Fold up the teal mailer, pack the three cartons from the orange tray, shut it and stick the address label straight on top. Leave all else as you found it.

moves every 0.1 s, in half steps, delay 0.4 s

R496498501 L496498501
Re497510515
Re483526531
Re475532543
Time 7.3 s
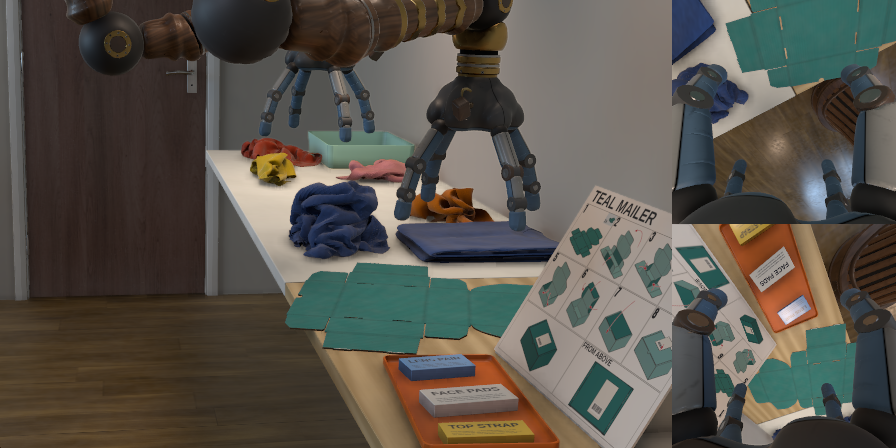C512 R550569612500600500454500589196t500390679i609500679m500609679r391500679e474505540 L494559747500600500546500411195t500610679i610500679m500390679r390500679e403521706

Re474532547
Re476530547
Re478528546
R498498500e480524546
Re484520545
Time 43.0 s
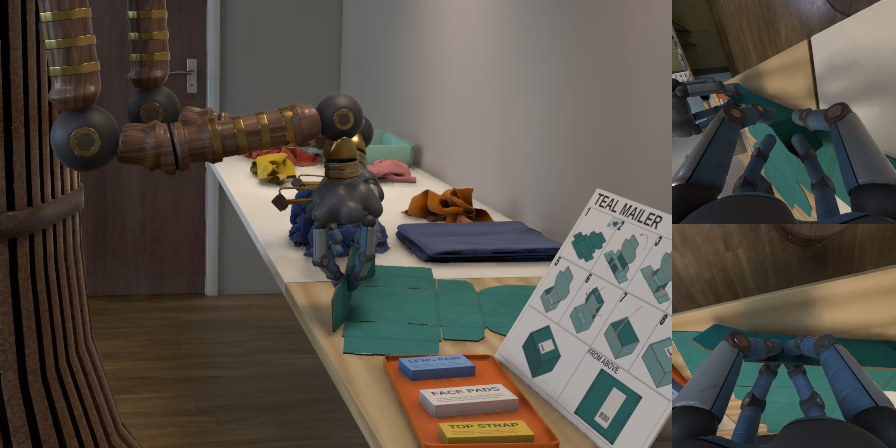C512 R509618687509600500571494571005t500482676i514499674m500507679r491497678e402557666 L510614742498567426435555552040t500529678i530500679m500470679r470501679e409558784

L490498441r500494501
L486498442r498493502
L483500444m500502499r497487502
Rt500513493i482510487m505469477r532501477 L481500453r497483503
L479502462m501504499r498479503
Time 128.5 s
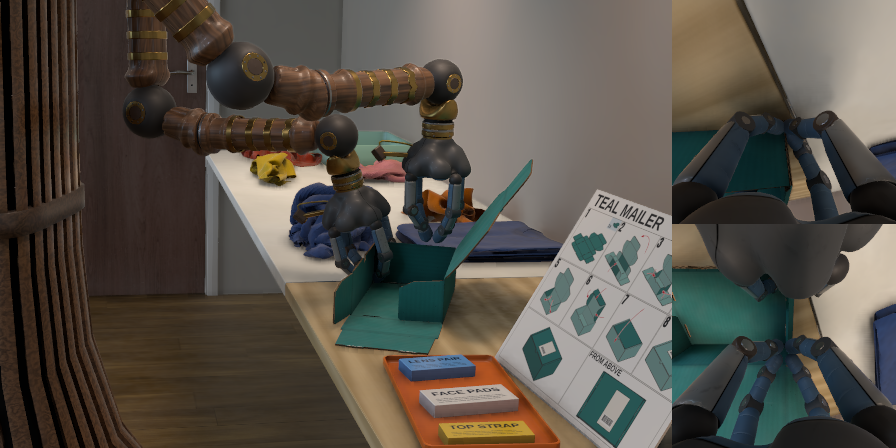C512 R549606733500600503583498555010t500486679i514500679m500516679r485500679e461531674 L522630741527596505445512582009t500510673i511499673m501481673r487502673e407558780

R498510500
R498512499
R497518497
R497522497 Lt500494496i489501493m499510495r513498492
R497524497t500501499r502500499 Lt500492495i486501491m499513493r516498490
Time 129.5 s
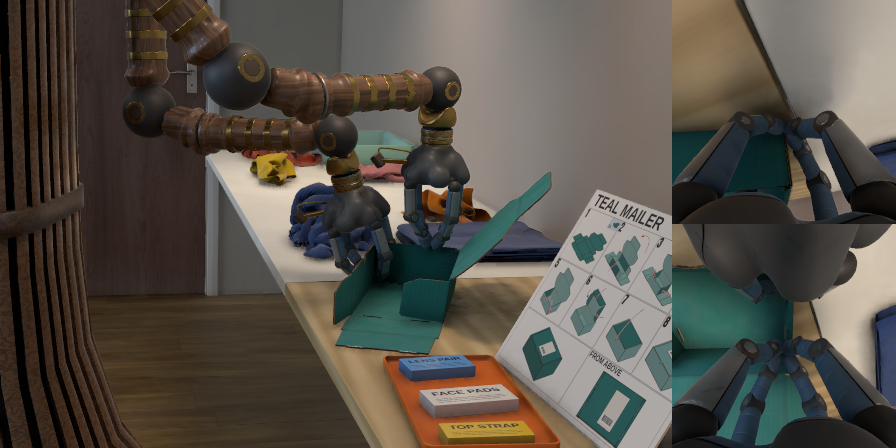C512 R549609733501600504583497555004t500487680i512498678m499511678r486499680e461531674 L522630741527596505445511582009t500510673i511499673m501481673r487502673e407557780

R495528495i500505502m502502502
R497534495i501505502
R497540495m503503502
R494544493t500501499i502507502
hold
Ri503509503m504505503
hold
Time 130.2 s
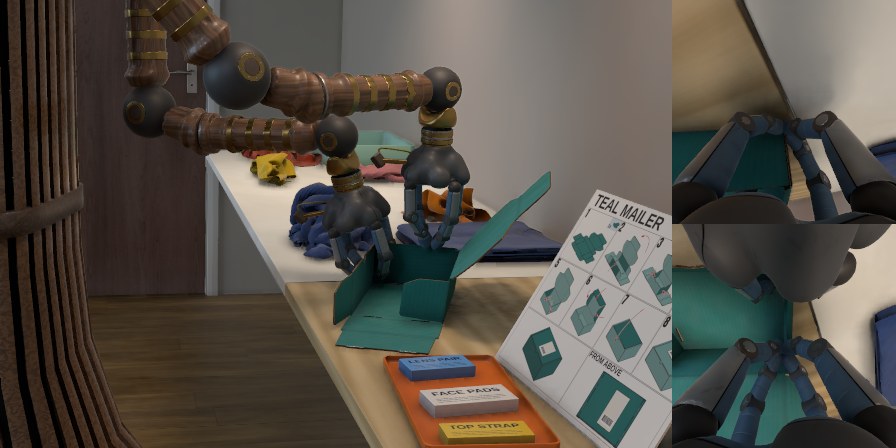C512 R549609733501600504583497555004t500487680i511498678m499510678r487499680e461531674 L522630741527596505445511582009t500509673i511499673m501481673r488502673e408557780

Ri503510503m505506504
Ri504511503 Lt500492495i486501490m499514492r515499490
Rm505507504 Lt500497498i495500497m500505497r505500497
R494544493i504512503 L498494499t500501500i501500500m500499500r499500500
Ri504512504m505508504 L500492498i501500500m500499500r499500500
Ri504513504 L501490498t500502500i502500500m500498500r499500500
Rm504509505 L503492497t500502500i502500500m500498500r499500500
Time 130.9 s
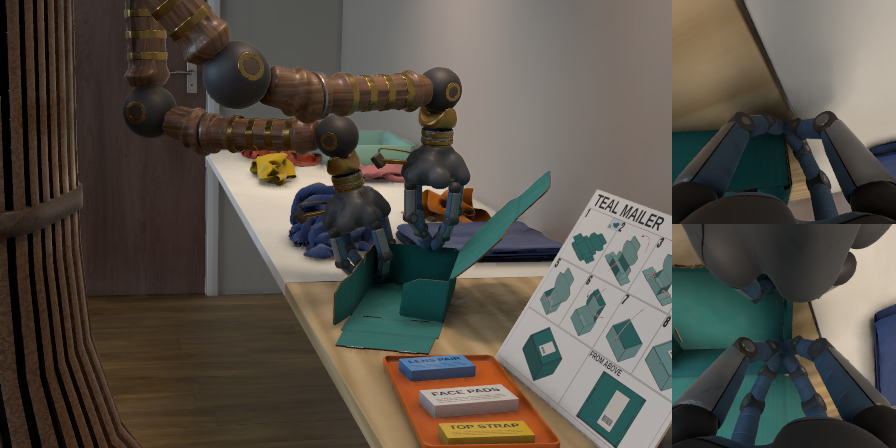C512 R550609733501600505583497555004t500486679i511497678m499510678r486499680e462531674 L522630741527596505444511582009t500509673i511499673m501481673r488502673e408558780

Ri507510505m503508505 L503492497t500508501i508500501m499493501r494499500
L503490497t500514503i516500503m499488503r486498502
Ri509509505m503508505 L505488497t500515504i518501504m499489504r482498504
Rm502509505 L504482499t500511504i511501504r489499504
Ri510509505m502510505 L502478500t500506502m500498502
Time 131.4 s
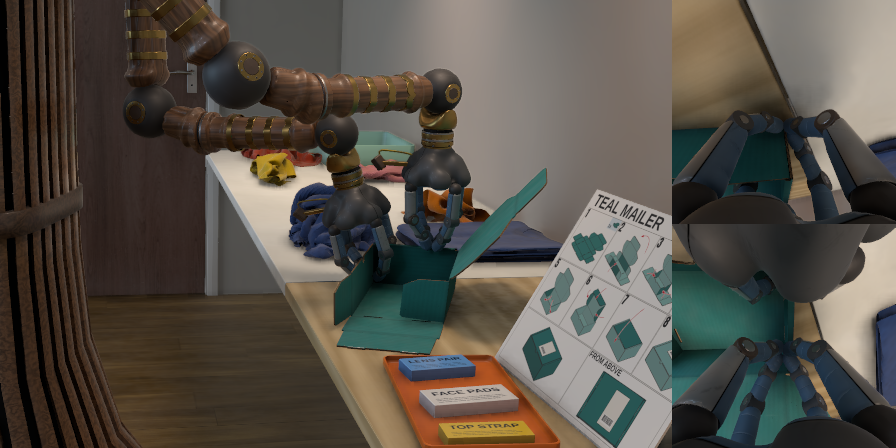C512 R550609733501600505583496555005t500486679i510500678m500510678r487499680e461531674 L522629741527596505445511582014t500512674i514499674m501478673r484502674e408558780

Ri511508505 L502486500t500503501m500501502
Ri512508505m501511505 Lm500502501
Rm501512506 L500500502
Ri512508506
Ri513507506m500513506
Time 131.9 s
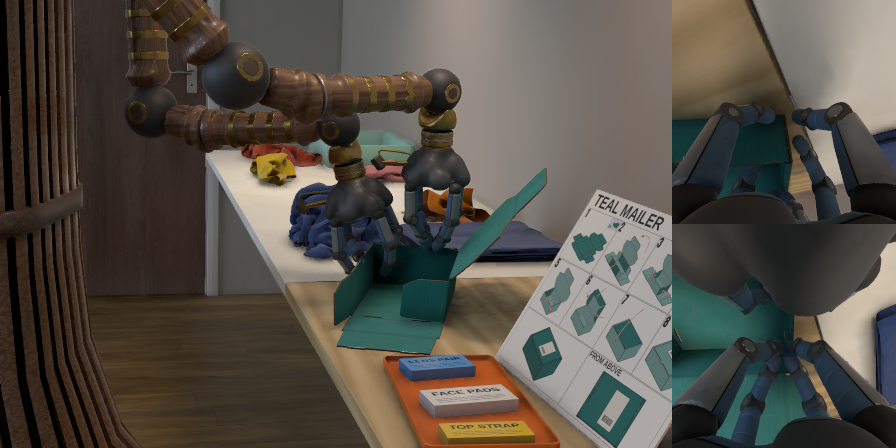C512 R550609733501600505583496555005t500486679i510500678m500510678r487499680e461531674 L523624740527596505445512582044t500530678i532500679m500466678r468500678e409558779

Ri513507507m499513507 L500500500
Rm499514507
Ri514507507 L502500500
Rm498515508
Rt500502500i515506508
Rm498516508
Ri516506508m497516508
